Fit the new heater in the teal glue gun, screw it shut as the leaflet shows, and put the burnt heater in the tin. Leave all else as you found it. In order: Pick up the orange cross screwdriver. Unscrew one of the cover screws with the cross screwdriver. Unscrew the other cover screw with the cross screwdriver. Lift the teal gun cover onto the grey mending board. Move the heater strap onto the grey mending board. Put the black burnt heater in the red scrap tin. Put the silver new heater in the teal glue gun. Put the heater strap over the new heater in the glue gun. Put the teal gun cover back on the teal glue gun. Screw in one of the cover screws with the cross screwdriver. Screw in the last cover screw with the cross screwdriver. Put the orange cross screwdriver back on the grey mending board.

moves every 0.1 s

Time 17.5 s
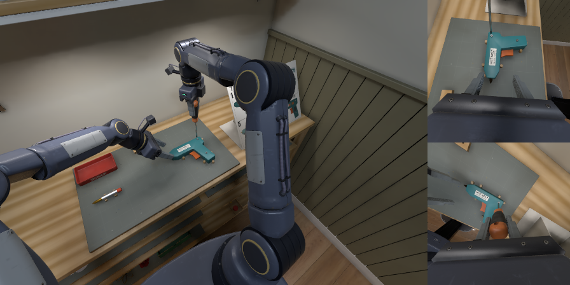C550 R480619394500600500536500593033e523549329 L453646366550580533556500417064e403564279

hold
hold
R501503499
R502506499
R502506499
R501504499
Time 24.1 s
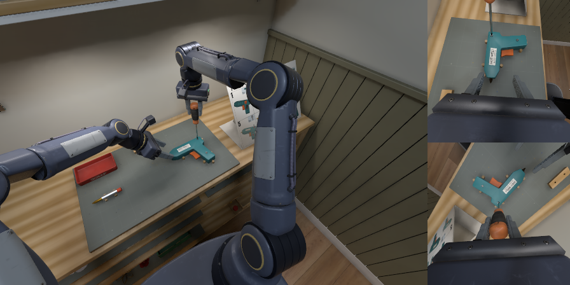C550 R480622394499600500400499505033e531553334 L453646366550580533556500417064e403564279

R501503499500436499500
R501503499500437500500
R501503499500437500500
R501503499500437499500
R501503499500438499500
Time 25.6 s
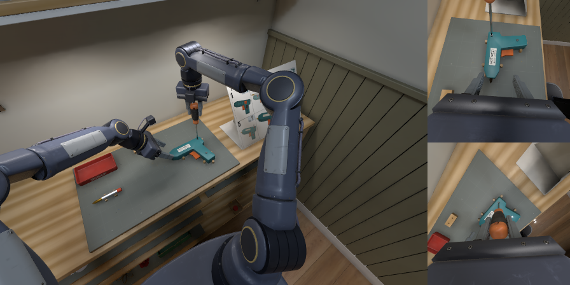C550 R480622394500600500599500483033e540564343 L453647366550580533556500417064e403564279

hold
R501500499500502500500
R501497499500508500500
R500496499500528500500
R500496499500548499500
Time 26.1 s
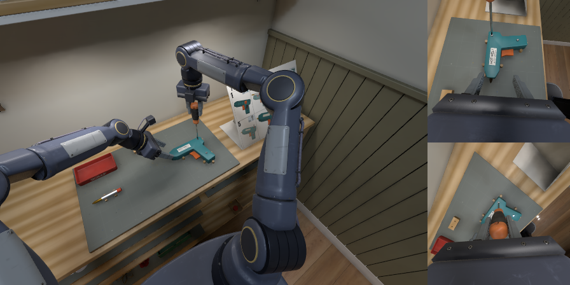C550 R480621394499600499594500467033e540563342 L453647366550580533556500417064e403564279

R500497498500559499500e494494496
R500498498500560500500
R500499499500562500500
R500499499500561500500
R499499499500561500500
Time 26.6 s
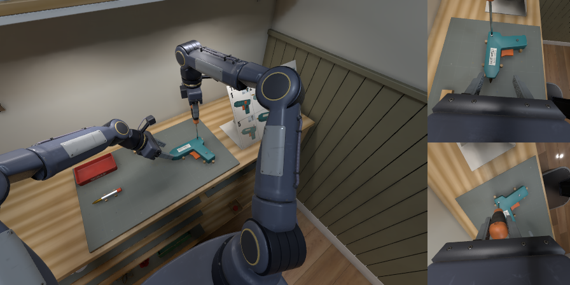C550 R480621394500600500513500401033e537559339 L453647366550580533556500417064e403564279

R500499498500560500500e494496497
R500499499500561500500
R500499499500561500500
R500498499500561500500
R500498498500561500500
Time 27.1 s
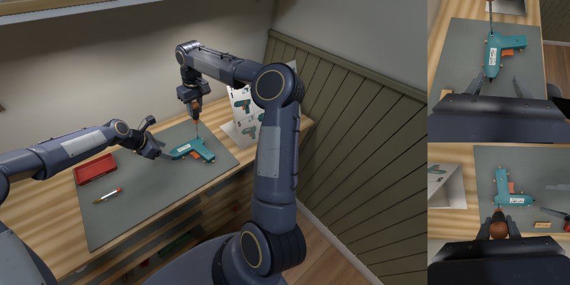C550 R480621394500600500417500444033e533555336 L453647366550580533556500417064e403564279

R500499499500560500500
R500499499500560500500e493498498
R500499499500561500500
R500499498500561500500
R500499498500562500500
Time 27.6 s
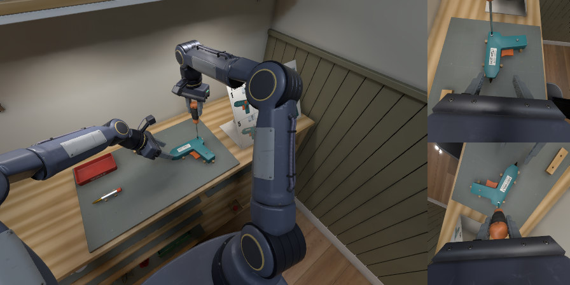C550 R480621394500600500413500549033e530553333 L453646366550580533556500417064e403564279

R500499499500561500500
R500499499500560500500
R500498499500561500500
R500498499500561500500e493498497
R500499499500556500500
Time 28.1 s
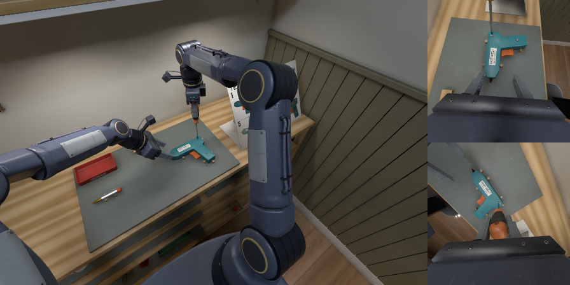C550 R480621394500600500505500600033e525550331 L453646366550580533556500417064e403564279

R501502499500536500500
R500504498500509500500
R500503498500478500500
R500503498500453500500
R500502499500439500500
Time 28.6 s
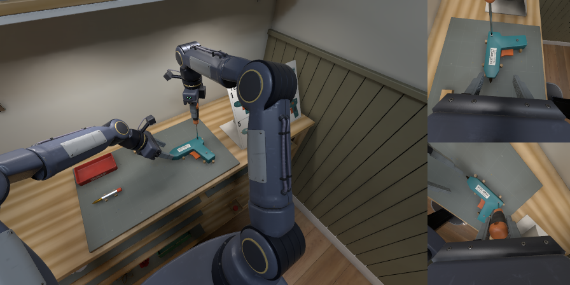C550 R480622394500600500504500600033e525550331 L453646366550580533556500417064e403564279

R500502499500437500500
R500502499500439500500e509508509
R500502499500437500500
R501502499500437500500
R501502499500438500500
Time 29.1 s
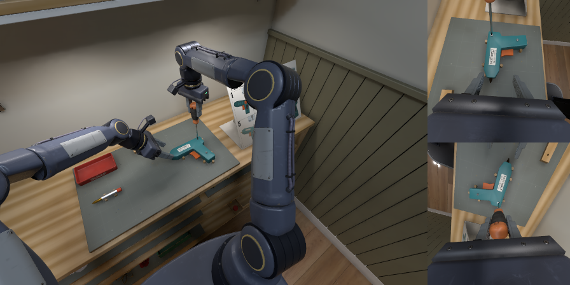C550 R480621394500600500412500547033e530553334 L453646366550580533556500417064e403564279

R501502499500438500500
R501502499500438500500
R500502499500437500500e508509509
R500502499500437500500
R501502499500437500500
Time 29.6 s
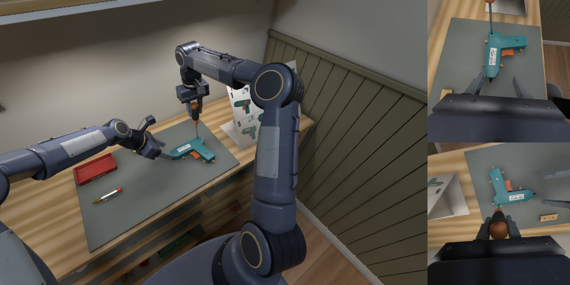C550 R480621394500600500420500441033e534556337 L453646366550580533556500417064e403564279

R501502498500438500500
R501502498500437500500
R501502499500437500500e506511509
R501502499500437500500
R501502499500436500500
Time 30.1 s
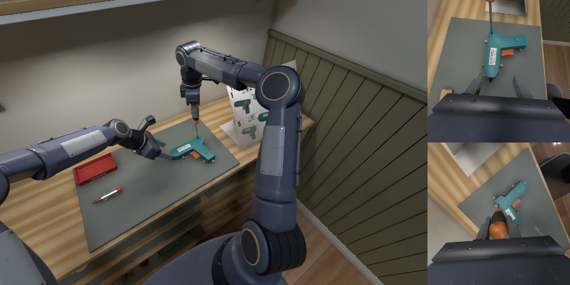C550 R480621394499600500517500401033e537559340 L453646366550580533556500417064e403564279

R500502499500437500500
R500502499500437500500e505511508
R500502499500438500500
R501501499500441500500
R501499499500466500500
